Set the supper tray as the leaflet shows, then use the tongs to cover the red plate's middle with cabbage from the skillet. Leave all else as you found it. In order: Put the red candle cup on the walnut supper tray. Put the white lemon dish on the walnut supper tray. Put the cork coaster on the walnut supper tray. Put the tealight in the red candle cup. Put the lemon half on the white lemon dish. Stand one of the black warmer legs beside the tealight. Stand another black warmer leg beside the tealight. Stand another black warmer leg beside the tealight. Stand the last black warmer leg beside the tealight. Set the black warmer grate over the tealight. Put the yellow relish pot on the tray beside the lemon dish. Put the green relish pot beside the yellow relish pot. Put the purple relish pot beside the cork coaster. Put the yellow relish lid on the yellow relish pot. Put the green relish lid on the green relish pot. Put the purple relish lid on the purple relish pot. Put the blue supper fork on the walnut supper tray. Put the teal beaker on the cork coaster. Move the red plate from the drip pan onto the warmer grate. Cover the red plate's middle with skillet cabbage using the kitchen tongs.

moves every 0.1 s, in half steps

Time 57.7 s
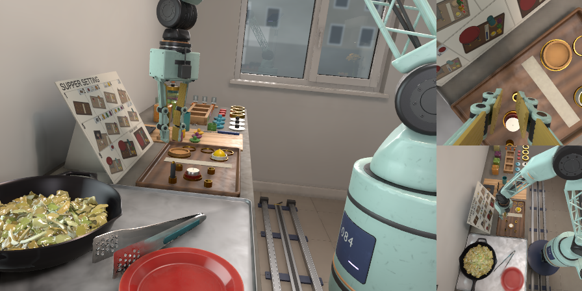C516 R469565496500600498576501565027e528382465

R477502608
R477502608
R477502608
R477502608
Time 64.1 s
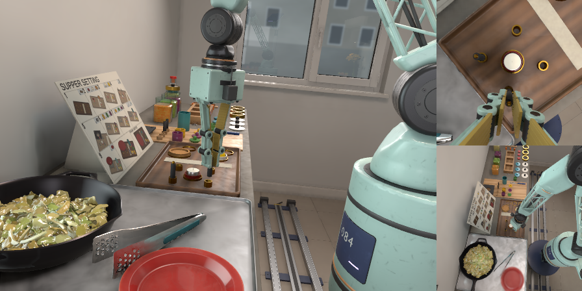C516 R501573467500600500576500565012e533375454

R498506499
hold
hold
R499506502
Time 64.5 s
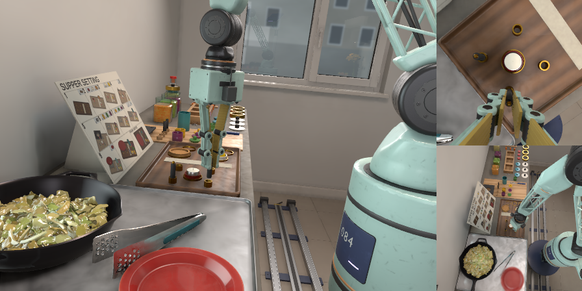C516 R500573467500600500576500565012e533376454

R497514501
R497524501
R500528500
R500524500
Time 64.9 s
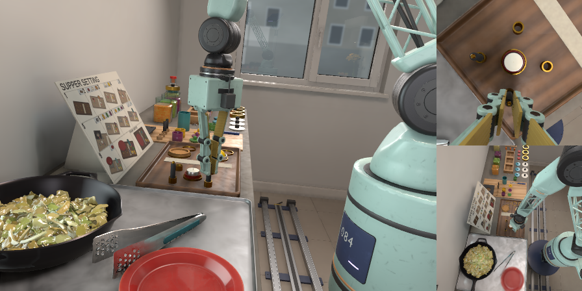C516 R500579467500600500576500565012e528379456

R500518500
hold
R500502500
hold
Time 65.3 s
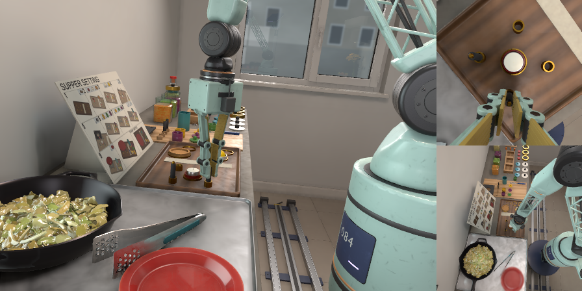C516 R500580467500600500576500565012e526381457

hold
R500500500
hold
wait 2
R500500500500500500510
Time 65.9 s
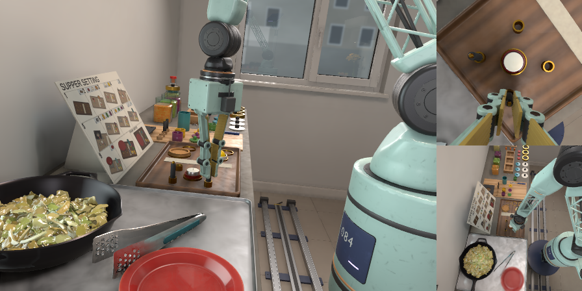C516 R500580467500600500576500565012e526381457

hold
hold
hold
hold
hold
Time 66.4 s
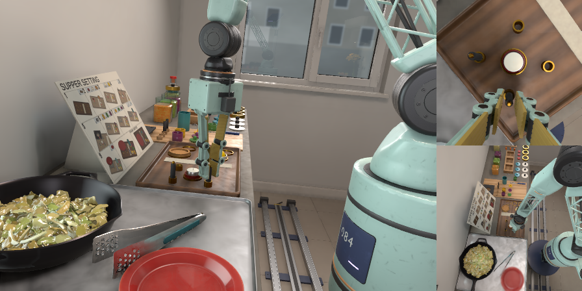C516 R500580467500600500576500565022e526381457

R500496500
R500486500
R500472500
R500452500
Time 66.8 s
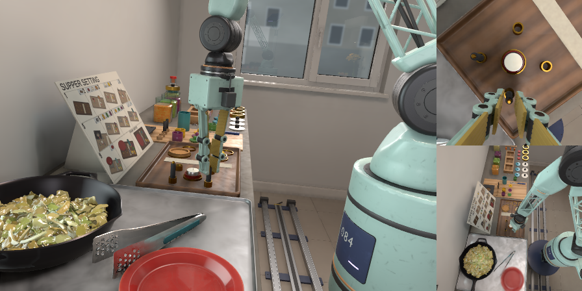C516 R500576467500600500576500565022e529378456

R496444509
R489448534
R478464560499500497505
R468478585
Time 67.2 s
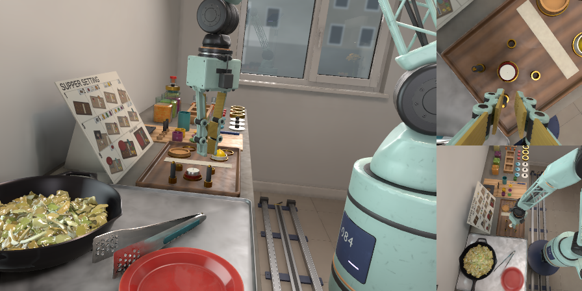C516 R497566475500600499576500565022e539373455

R459488601
R458496610
R459502608
R461502606
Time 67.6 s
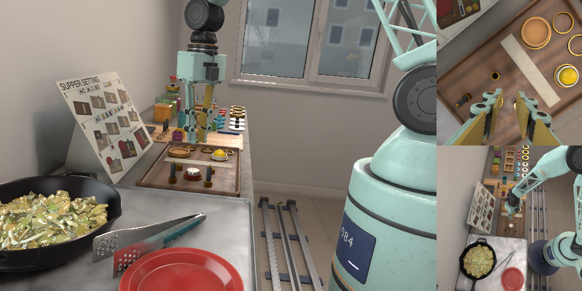C516 R488565498501600498576501565027e538377467

R459502608
R459502608
R459504608
R458504607
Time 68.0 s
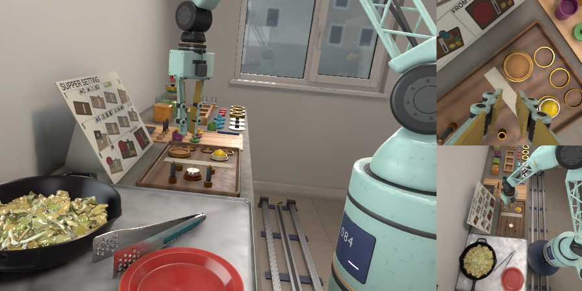C516 R479565520501600498576501565027e534383480

R459502608
R459502608
R459502608
R458504607
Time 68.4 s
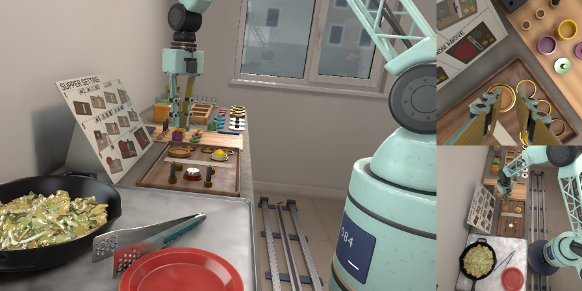C516 R470565543501600498576500565027e530392492

R459504605
R459504608505500503500
R459504608
R458504607
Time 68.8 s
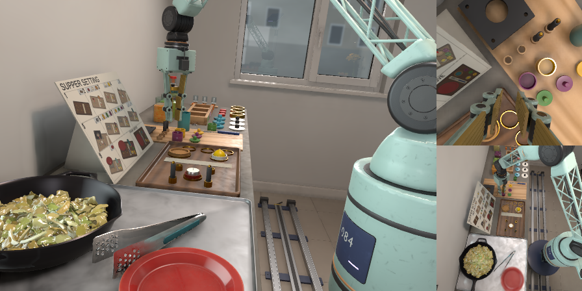C516 R462565566501600498576501565027e526402504

R458504607
R458506607
R461510602
R466514591
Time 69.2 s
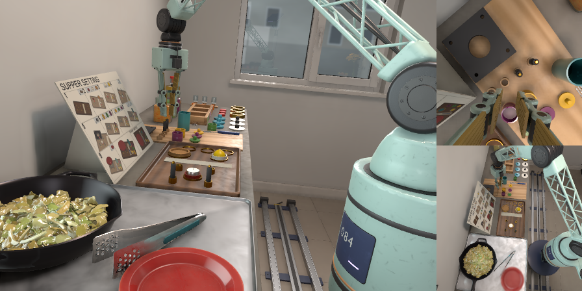C516 R453566587501600498576501565027e522416516

R473518571
R482520544
R490518522
hold
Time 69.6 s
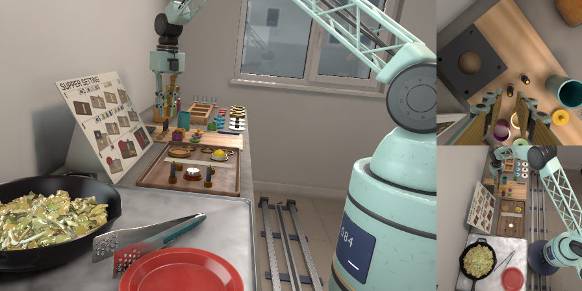C516 R450569596501600499576501565027e519425522

hold
hold
hold
R501512503
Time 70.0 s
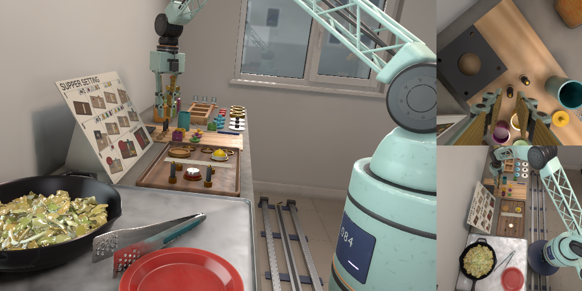C516 R450569596500600500576500565027e519424522

R501524503
R501540503
R500548500
R500544500
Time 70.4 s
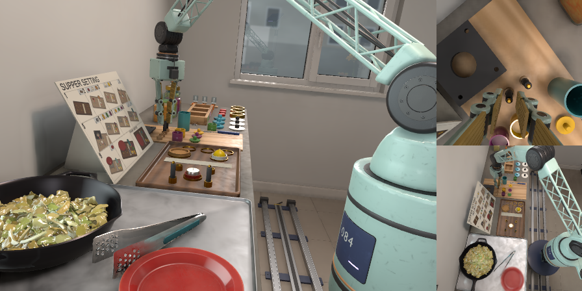C516 R450578596500600499576500565027e518428524

R500532500
R501512498
R500504500
hold
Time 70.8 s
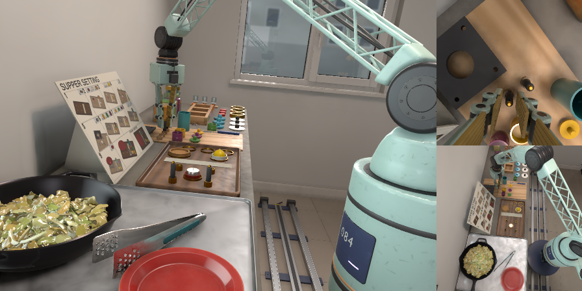C516 R450580596500600500576500565027e517430525

R500500500500500500481
hold
hold
hold
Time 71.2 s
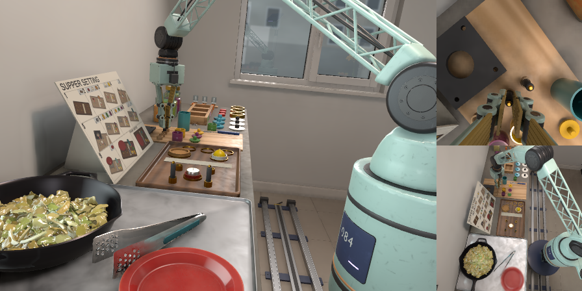C516 R450580596500600500576500565012e517430525

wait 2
R499498502500500500495
R499488502500500500504
R501476498
R504456488
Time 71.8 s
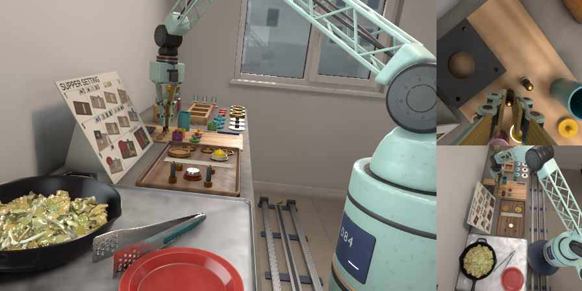C516 R450578596500600500576500565012e517429524

R505444475
R514446444
R523462414
R527480397
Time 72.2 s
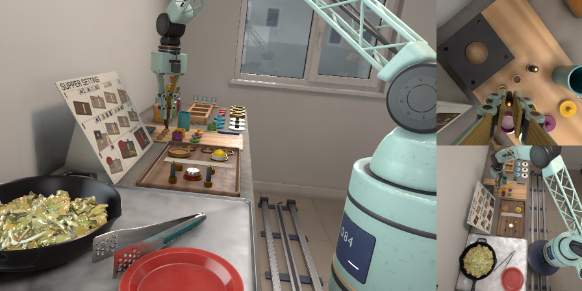C516 R453568585499600501576500565012e521416515

R526488392
R527498390
R528498388
R529500391
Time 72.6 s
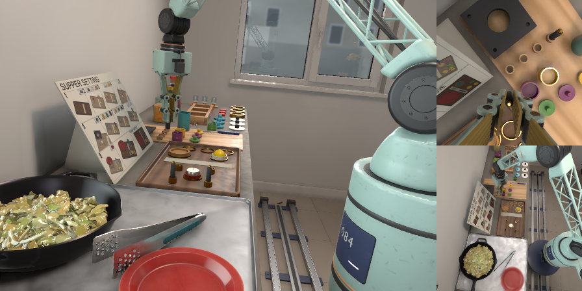C516 R459567562499600502576500565012e524403502

R529500391
R527500390
R527498390
R527498390
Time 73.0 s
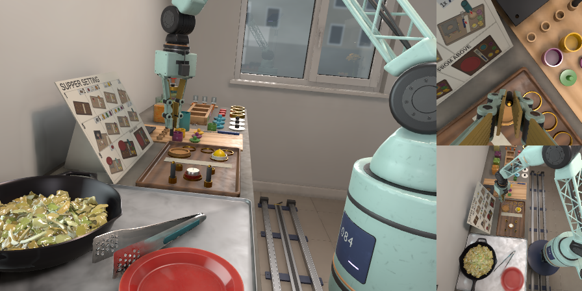C516 R465567539499600502576500565012e527393490

R527500390
R527500390
R528500393
R529504391
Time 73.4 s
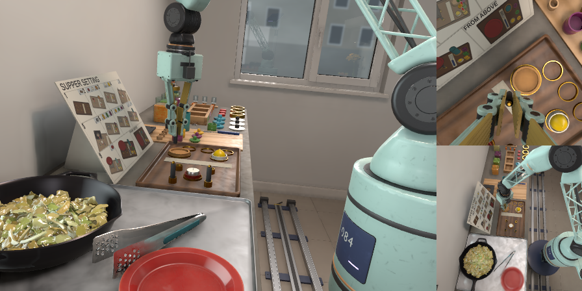C516 R471567515499600502576500565012e529386477

R527508394
R522518408
R518526428
R511530456
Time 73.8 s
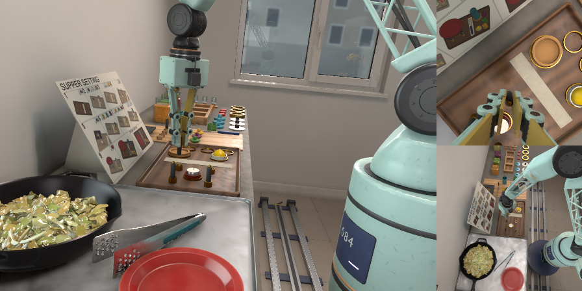C516 R476570496499600502576499565012e528383468

R505524479
R501514496
hold
hold
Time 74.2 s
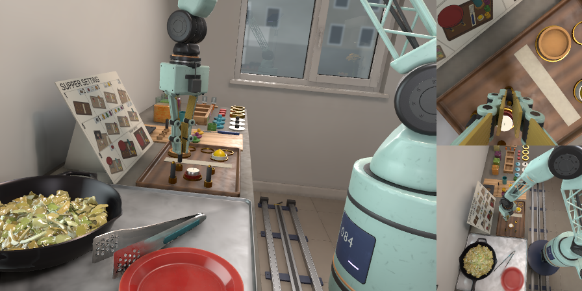C516 R477573493500600500576500565012e526384468

R498500499
hold
hold
R500506500
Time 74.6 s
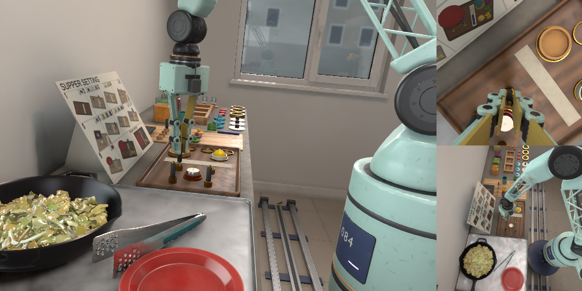C516 R477573493500600500576500565012e525384468

R500514500
R498524499
R501528498
R501524498
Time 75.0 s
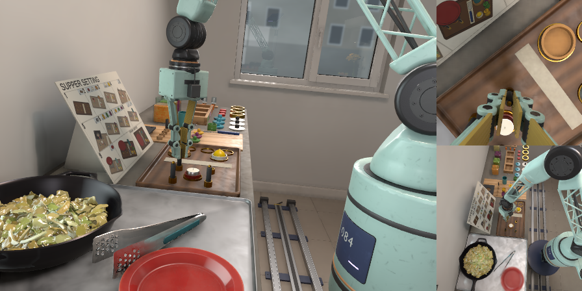C516 R477578493500600500576500565012e522387470

R500516500
R500508500
hold
hold
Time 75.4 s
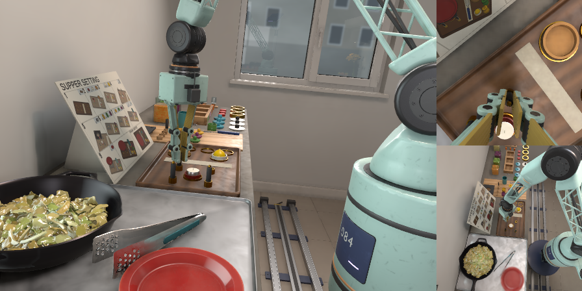C516 R477580493500600500576500565012e521388470

hold
R500500500500500500510
hold
hold
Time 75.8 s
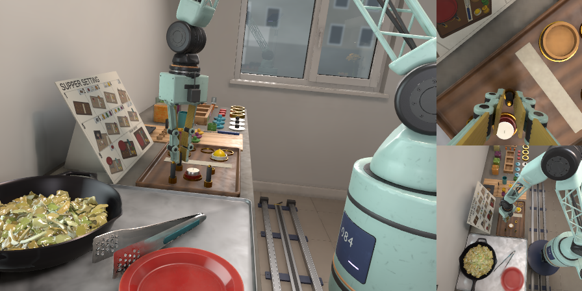C516 R477580493500600500576500565022e521388471

hold
R500494500
R500484500
R500466500
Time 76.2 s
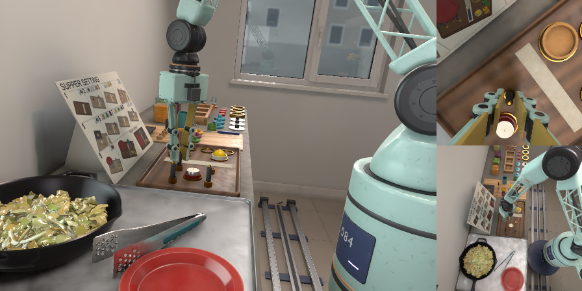C516 R477579493500600500576500565022e522387470

R500446500
R496440517
R490452542
R483470574498500499505
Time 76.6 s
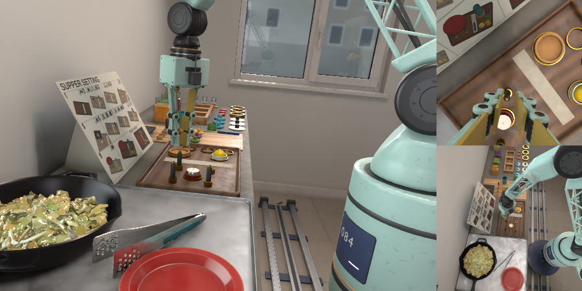C516 R476568497499600500576500565022e529382468

R479482597
R475492609
R473498613
R475500614
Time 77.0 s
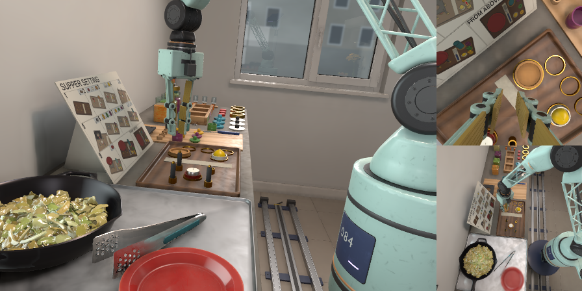C516 R471565519500600498576501565027e529386480

R475502614
R474504616504502501500
R474502616
R475502614
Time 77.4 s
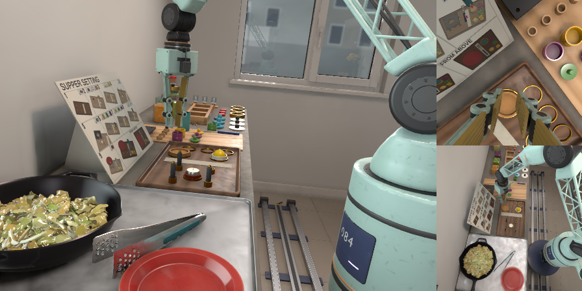C516 R465565543501600498576501565027e527395493

R475502614
R474504616
R474504616
R473502613
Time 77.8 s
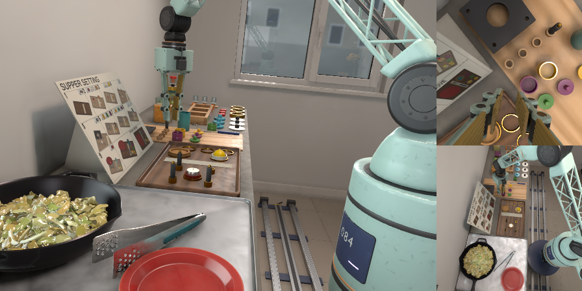C516 R460565567501600498576501565027e525405506

R473502613
R474504616
R474506616
R475510607
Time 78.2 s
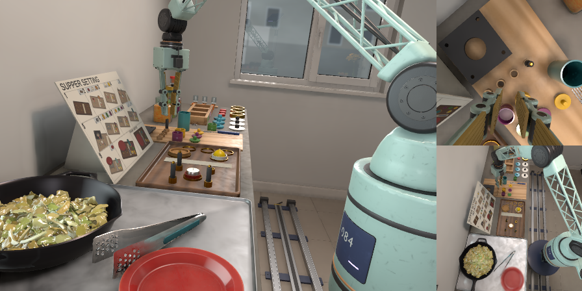C516 R454565591501600498576501565027e522419519

R478514595
R483518571
R489520544
R495516521
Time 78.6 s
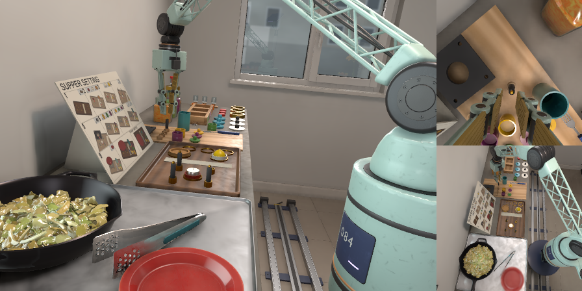C516 R451568606501600498576501565027e520431528

hold
hold
hold
hold
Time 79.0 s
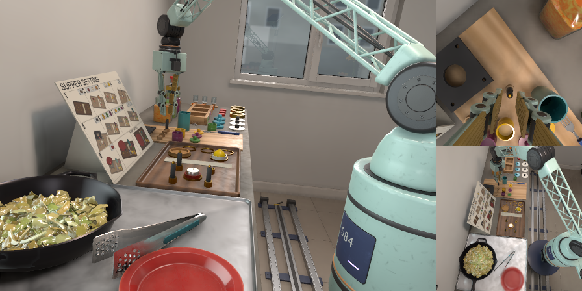C516 R450569607500600499576500565027e520431528

R500512500
R502524501
R502540501
R500546500
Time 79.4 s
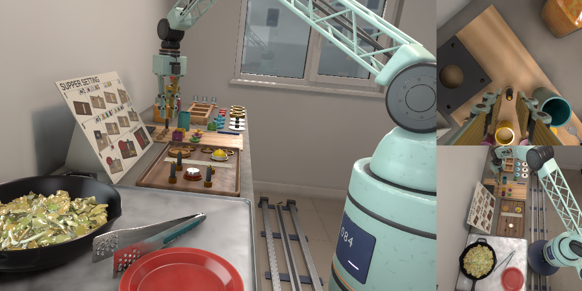C516 R451574607500600499576500565027e519433529

R500542500
R500530500
R500514500
hold
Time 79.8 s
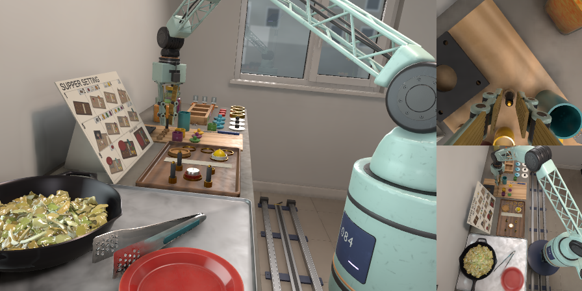C516 R451580607500600499576500565027e518437530

hold
R500500500500500500481
hold
R500500500
hold
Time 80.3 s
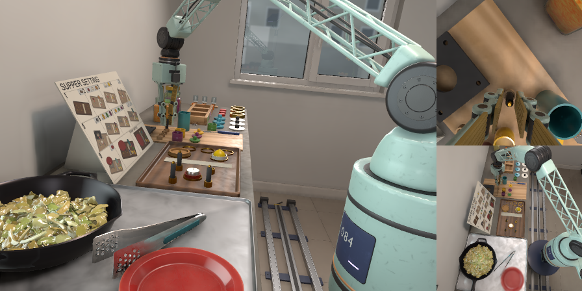C516 R451580607500600499576500565017e518437530

hold
hold
R500498500
R500490500500500500495
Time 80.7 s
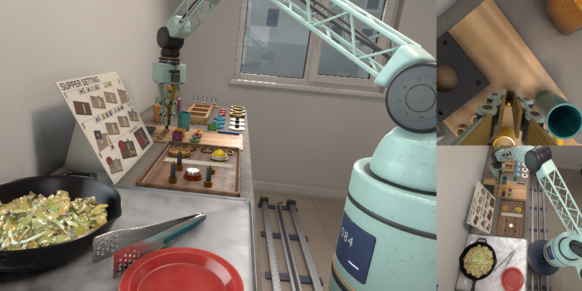C516 R451580607500600500576500565012e518437530

R501476498500500500504
R504458491
R509446480
R522448450
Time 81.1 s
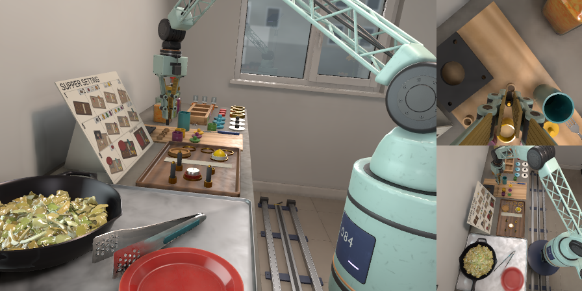C516 R452571604500600500576500565012e520430528

R533460423
R540476406
R542488400
R543496399
